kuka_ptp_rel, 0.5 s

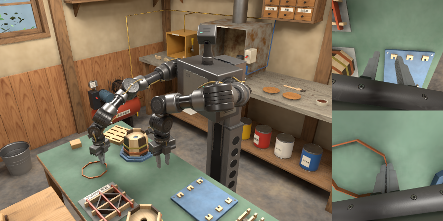R joints 88 -7 -133 34 -61 34 22, 674 -122 18, 0 0 -100, -88 -47 0, 1. L joints 116 34 -119 109 -70 16 73, 507 261 177, 0 0 -100, -100 0 0, 32. Torso joints 734. Base. Camera 973 1084 920, -46 -77 -45, -85 53 -3

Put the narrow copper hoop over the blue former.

R: PTP_REL {A1 9.11, A2 2.81, A3 5.09, A4 7.87, A5 -6.77, A6 -0.19, A7 -0.38}
R: GRIP(0.0)
